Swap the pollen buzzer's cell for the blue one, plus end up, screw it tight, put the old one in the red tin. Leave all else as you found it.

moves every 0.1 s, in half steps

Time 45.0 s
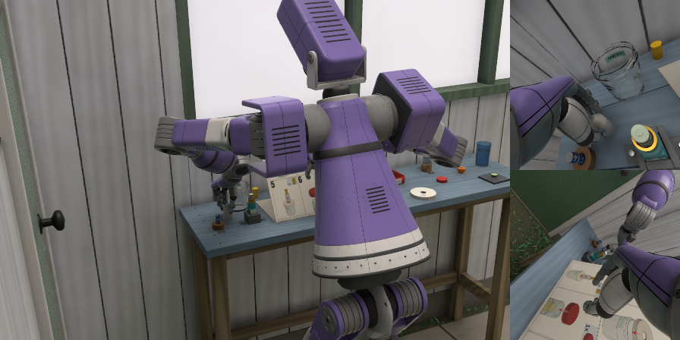C521 R543678698485590541407500464018t515523624i515570625m506543574r490540566e640649665 L470705696500600500560500420023t516473624i524435625m507435625r489457555e441619627

Lt500501500i500499500m500499500
L500502500t500501500i500498500m500498500
Lt500501500i500498500m500498500
Lt500502500i500497500m500497500
Lt500505500i500494500m500494500r500501502
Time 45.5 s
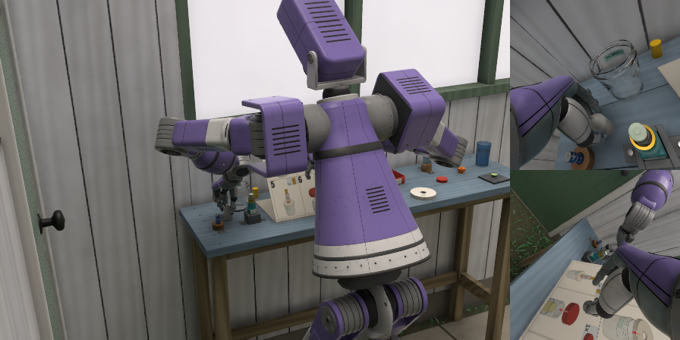C521 R543678698485590541407500464018t515523624i515570625m506543574r490540566e640649665 L470705696500600500560500420029t516475624i524431625m507432625r489457555e441619627

Lt500507500i500493500m500493500r500501505
L500490500502506501500m500494500
L500478500501512503500r501501505
L500462500500522504500r501501505
L503452499502530505500r500501505
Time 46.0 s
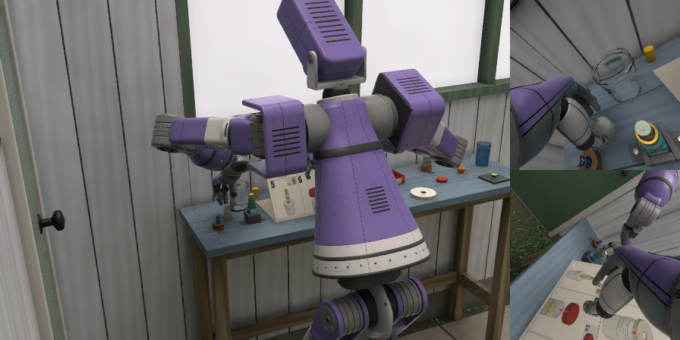C521 R543678698485590541407500464018t515523624i515570625m506543574r490540566e640649665 L470700696498600501551502414042t515482624i524425625m507425625r490459563e439617625

L500444500502534505500r500501504e480456477
L500442500502536505500e482452478
L500442500502536505500
L501442498501536507500t500498500i499501500m500501500
L501448494501536507500t500495500i499504500m500505500
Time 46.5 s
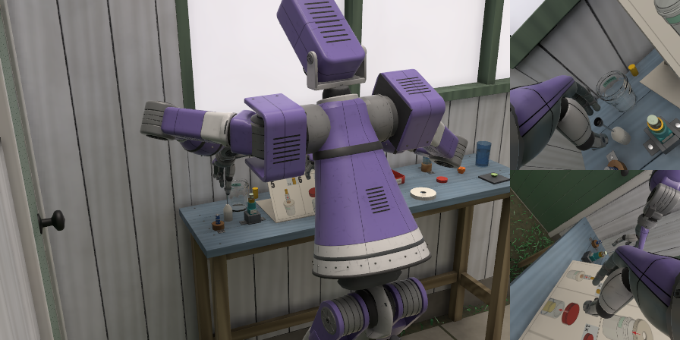C521 R543678698485590541407500464018t515523624i515570625m506543574r490540566e640649665 L470684696492600504520506402041t515481624i524426625m507425625r490460566e435606618

L501460485502538505500
L498480472502536505500t499496500i500504500m500505500
L499494459501536507500t499500500i500499500m499500500
L497510453502536510500t500496500i500502500m500502500r500500499
Rt500502500i500498500 L494516454503534515500t500498500i500502500r500501500e484516452
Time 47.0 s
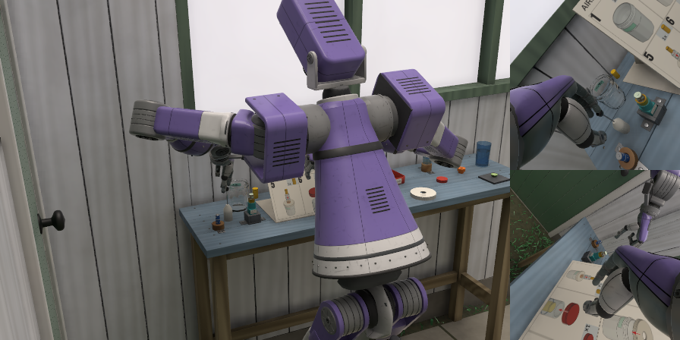C521 R543678698485590541407500464018t515523624i515570625m506543574r490540566e640649665 L469682687486599509486507401031t515476624i523430625m506430625r490460566e430602607

R483500498500498500500t500504499i500496499r500500499 L490520463503530520500t500496500i500502500r500500499e487522460
R462502496500496500500t500501500i500499500 L486518475504528522500t500499500r500500501e491522469
R436506494500494500500t500504499i500496499 L485518486503530520500t500498500i500501500m500501500r500499500e494514477
R416506493500494500500t501509498i501491498m500500497r500500497 L487512491503532515500t500501500e497508480
R401508488500492500500t501514497i502486496 L490512493501534512500e495506479
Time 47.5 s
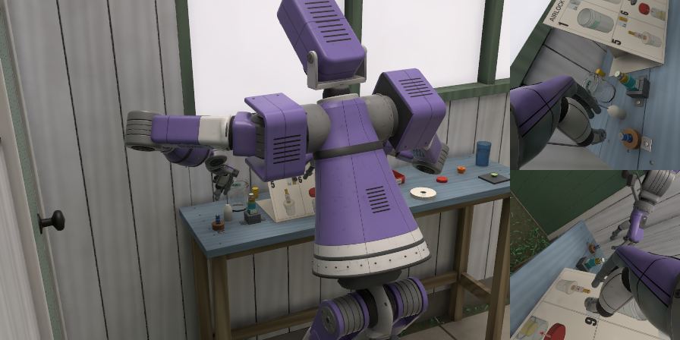C521 R528680696483590540408500460006t516531623i516562624m506543572r490540564e628655670 L465686682473595519458506410027t515474624i523432625m507432625r490459566e428606599

R396506488500492500500t499497501i499504501m500500501r500500501 L490510493502534510500e497506483
R396506488500490500500t499492502 L491510495502536510500m500499500e497498487
R394506489500490500500 L491512495500538509500e500496496
R400506489500492500500 L493516496499536506500e500492500
R404506489502492501500 L493520496501532507500e501488507
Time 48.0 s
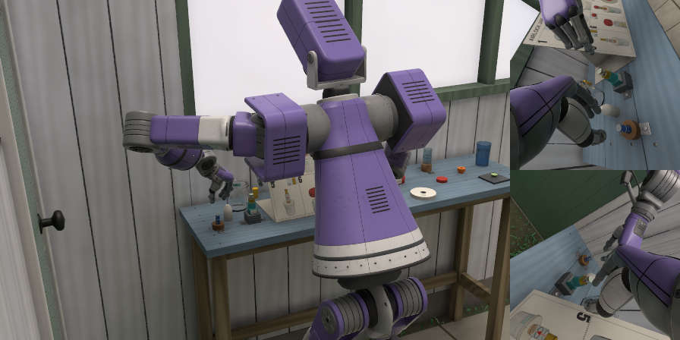C521 R501681693480590538412501453015t515526624i515568625m506543574r490540566e601660675 L463689681474592528431502428028t515475624i523432625m507431625r490459566e427606596

R422504490501494503500 L495526497501526507500e502500510
R444504492501496503500 L496532498500518504500e501512507
R470500498 L498524499
R489502499500498500500
hold
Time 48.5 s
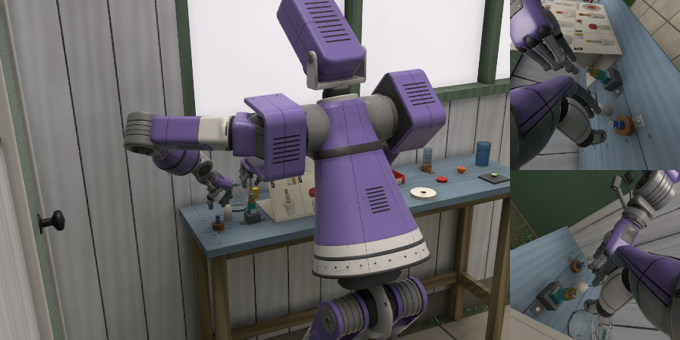C521 R490682692479590538413500450015t515525624i515568625m506543574r490540566e589660676 L462694681474592531423500436028t515475624i523432625m507431625r490459566e427607598

hold
R499516497t500501500i500499500 L501516498t500499500m500501500
R499530497t500504499i500496499m500500499 L501530498t500497500
R499536497t500501500i500499500m500501500 L501536498t501493499i500502500m500503500r500500498
R500530500t500503499i500497499m500500499 L500530500t500497500i500504500m500504500r500501500
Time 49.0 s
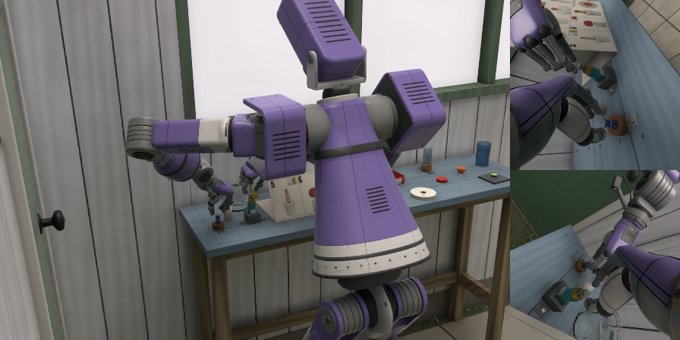C521 R490688691479590538413500450012t515527624i515566625m506544574r490540566e589662674 L463700681474592531423500436022t515471624i523433625m507433625r490459565e428611599

R500526500t500500501i500500501m500500501 L500526500t500496500m500504500
R500524500t500503501i500497501 L500524500i500504500m500505500
R500516500i500497501 L500516500t500497500i500504500m500505500r500500501
Rt500505500i500494500 Lt500497500i500504500m500505500
Rt500506500i501493500 Lt500497500i500504500m500505500
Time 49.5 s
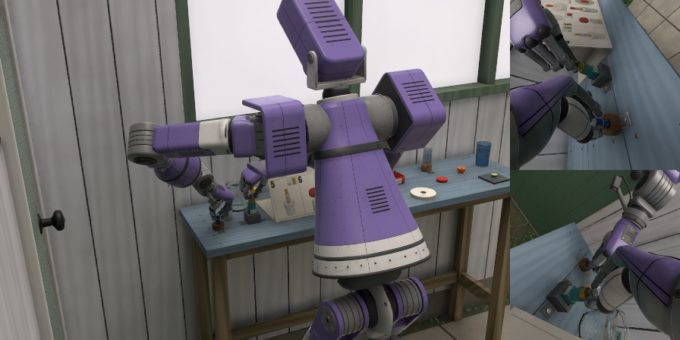C521 R490692691478590538413500450006t515532625i515561626m506543575r490540566e590663673 L463704681474592531423500436012t515467624i523439625m507441625r490460566e428615599

Rt500505500i501493500 Lt500497500i500504500m500505500
Rt500503500i501493500 Lt499496500i500504500m500505500
Rt500504498i500494498m500500499 Lt499501500i500504500m499500500
R500498500t501509497i501491496m500500497r500500498 L500496500
R500478500500502500500t501514495i502489494r500500497 L500482500t500494498i500501499m500503498r500500499
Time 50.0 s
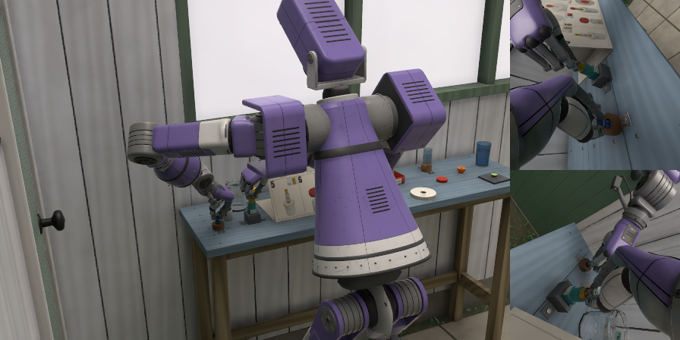C521 R490691691479590537413500450002t515533624i516557626m506544573r490540565e590663673 L463704681474592531423500436010t515468625i524444626m506442626r490460566e428615599

R500454500i502489496m500500497 L500462500t501488497i499502499m500506498r500500497
R504436502500504500500i502488496m500500497r500500497 L505440503t501491498i500501499m500504499
R514434503500506500500t501512497m500500497r500500497 L512428506t501492498i499503499m500505498r500500497e496462489
R549454509500508500500m500500497 L537430515r500500497
R585482514500508500500m500500497r500500497 L562440523
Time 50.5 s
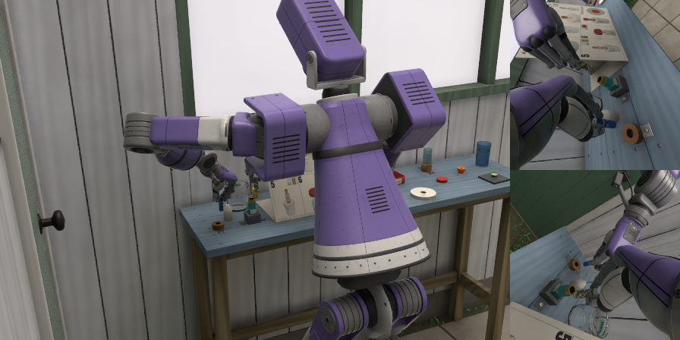C521 R497678692480590539411500455002t515534624i516558626m506544568r490540560e592659676 L468688683474592531423500436007t516465624i523443625m507443625r490460562e427607597

R606502516498508499500 L583452531r500500497
R613504520500508500500t502512496m500500497r500501497 L588460534
R610506518500506500500 L580470532m499505498r500499497
R610506518500506500500m500500497r500501498 L571474527
R608506517498508499500e603478469 L551494519
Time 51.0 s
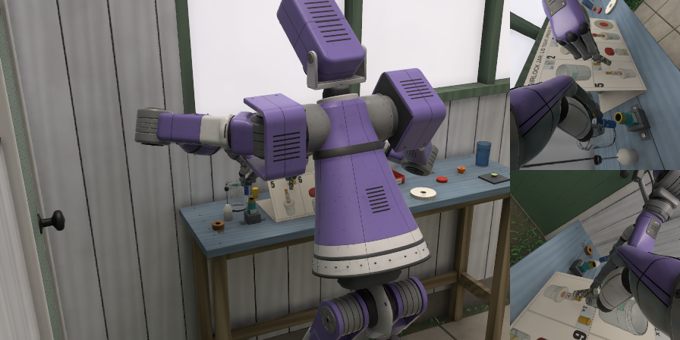C521 R526679697482590540408500460002t515534624i516558626m507544565r490542557e620657672 L488679691474592531423500436007t516465624i523442625m506444625r490459558e431608611

R602504516498508499500e593474467 L529514510r500499499
R581504512m500501498r500501499 L509518505
R555502510501504498500
R529502506 L500502500r500499499
hold
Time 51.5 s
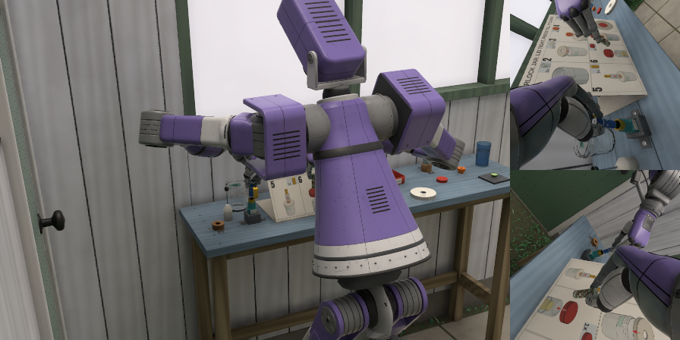C521 R542679700485590541407500464002t515534624i516558626m507545562r490543556e638651666 L490681692474592531423500436007t516465624i523442625m506444625r490458557e433610615

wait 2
R500500500
hold
L501506498
L499512497
L499514497
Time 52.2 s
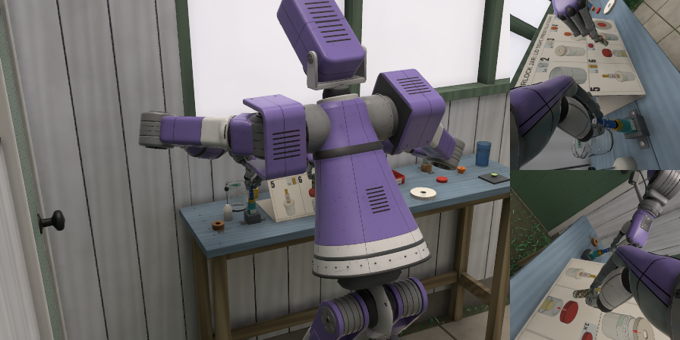C521 R542679700485590541407500464002t515534624i516558626m507545562r490543556e638651666 L490683691474592531423500436007t516465624i523442625m506444625r490457556e433611615

L500512500
L502516501e502502505
L500518500
L500520500
L498524499
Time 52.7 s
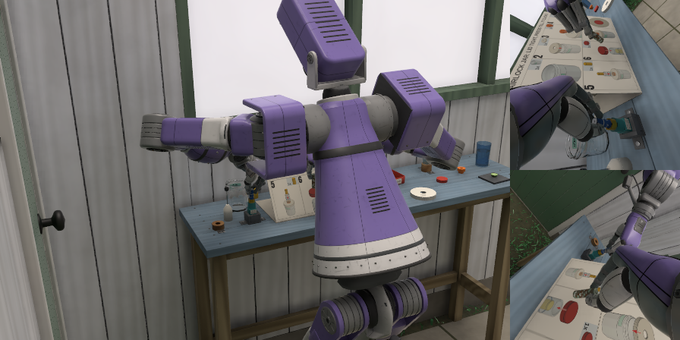C521 R542679700485590541407500464002t515534624i516558626m507545562r490543556e638651666 L491688691474592531423500436007t516465624i523442625m506444625r490457556e433613615

L500524500
L500522500
L500514500
hold
hold
Lt500494498i500502499m500504498
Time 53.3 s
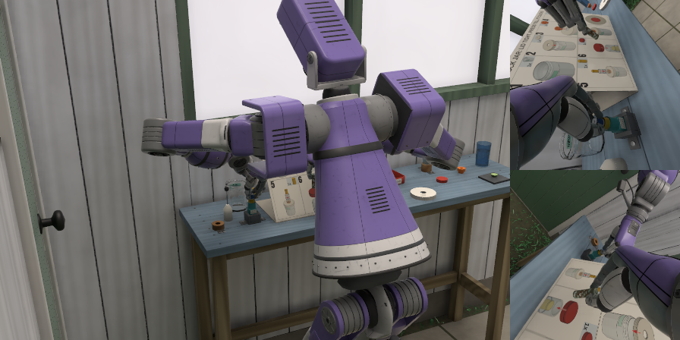C521 R542679700485590541407500464002t515534624i516558626m507545562r490543556e638651666 L490691691474592531423500436007t516465624i523443625m506444625r490457556e434616616

Lt500498500i500501500m500501500
Lt500501500i500499500m500499500
Lt500501500i500498500m500498500
Lt500502500i500497500m500498500
L499498502500498500500t500502500i500497500m500498500
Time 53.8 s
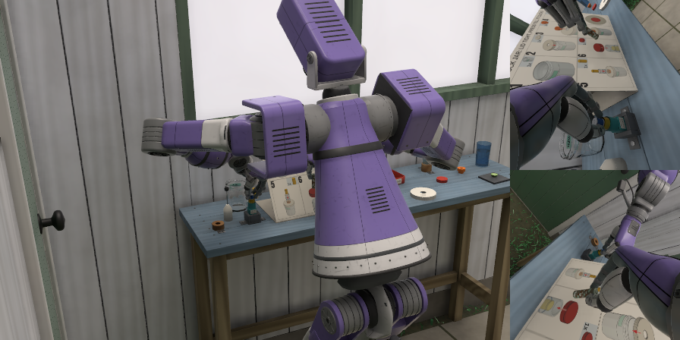C521 R542679700485590541407500464002t515534624i516558626m507545562r490543556e638651666 L490691691474592531423500436012t515468625i523440625m506441626r490457556e434616616

L499494502501492498500t500505500i500495500m500493500r500501501
L502488501500486496500t500506500i500493500m500491500r500501505
L500480500499476493500r500501505
L499474502498468490500m500497500r500501506
L499474502499462488500r500501505
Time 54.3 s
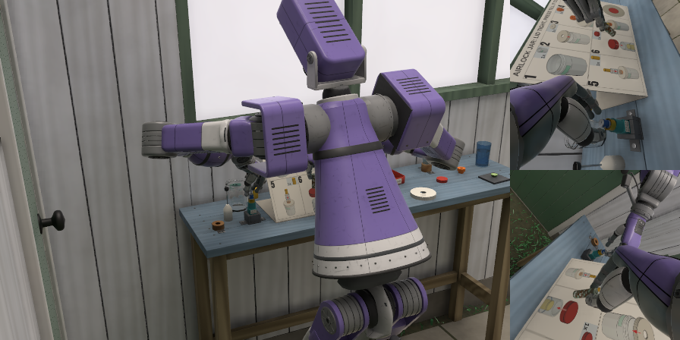C521 R542679700485590541407500464002t515534624i516558626m507545562r490543556e638651666 L490687691474593525438504422026t515474625i523433625m506433626r490459563e434618615

L498474504499462488500r500501504
L496476503498462490500
L494478504498462490500t500502500i500498500m500498500e504500506
L489482503499462488500t500508500i500492500m500492500e504500506
L484486505499464488500t500510500i500490500m500490500
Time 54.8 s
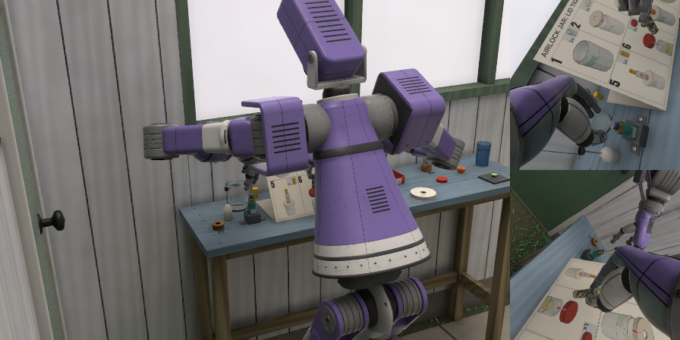C521 R542680700485590541407500464002t515534624i516558626m507545562r490543556e638651666 L488681692477596515469508405035t515478625i523428625m506428626r490460566e434619615

L481492506498464490500
L478492507498462490500i500497500
L476496508499462488500
L471498508499462488500
L470500507498462490500
